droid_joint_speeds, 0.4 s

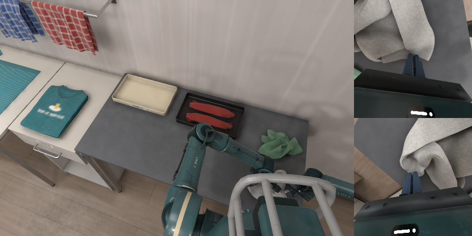R joints 92 45 -123 112 -102 61 -84, 389 -203 16, 0 0 -100, 44 90 0, 3. L joints 87 6 -114 94 84 -65 -47, 381 -29 19, 1 -1 -100, -68 74 -1, 4. Torso joints 454. Base. Camera -71 167 1122, 52 21 -83, 33 -94 -3

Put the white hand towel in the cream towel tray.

[0.00, 0.00, 0.00, 0.00, 0.00, 0.00, 0.00, 1.00, 0.01, 0.01, -0.01, 0.03, -0.02, 0.00, 0.03, 1.00, 0.000, 0.000, 0.000, 0.000]
